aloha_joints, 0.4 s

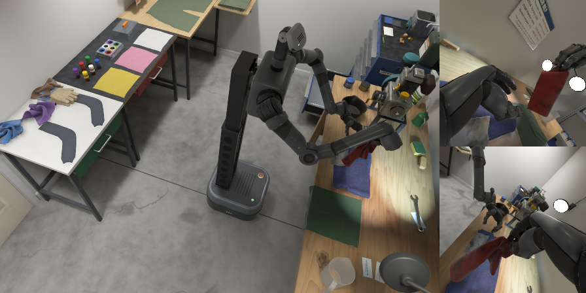R joints 50 18 -7 85 70 -100 -42, 624 -64 373, 1 15 -99, 10 98 15, 0, tips 15 46 120, 25 59 124, 6 60 124, -13 55 121. L joints 37 62 -76 95 45 29 98, 572 95 220, -5 -99 -14, -100 5 -2, 40, tips 17 -18 123, 26 -75 125, 6 -75 125, -15 -75 121. Torso joints 785. Base. Camera 141 -1218 1531, -16 57 -80, 94 35 6
[0.637, 1.075, -1.324, 1.660, 0.791, 0.503, 1.707, 0.41, 0.017, -0.018, 0.123, 0.026, -0.075, 0.125, 0.006, -0.075, 0.125, -0.015, -0.075, 0.121, 0.881, 0.319, -0.129, 1.485, 1.218, -1.737, -0.730, 0.00, 0.015, 0.046, 0.120, 0.025, 0.059, 0.124, 0.006, 0.060, 0.124, -0.013, 0.055, 0.121, 0.785, 0.000, 0.000, 0.000]

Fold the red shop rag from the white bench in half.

[0.663, 0.983, -1.376, 1.532, 0.786, 0.639, 1.785, 0.41, 0.017, -0.018, 0.124, 0.026, -0.075, 0.125, 0.006, -0.075, 0.125, -0.015, -0.075, 0.121, 1.009, 0.311, -0.148, 1.269, 1.303, -1.793, -0.920, 0.00, 0.021, 0.071, 0.106, 0.023, 0.040, 0.116, 0.006, 0.051, 0.120, -0.013, 0.055, 0.121, 0.785, 0.000, 0.000, 0.000]
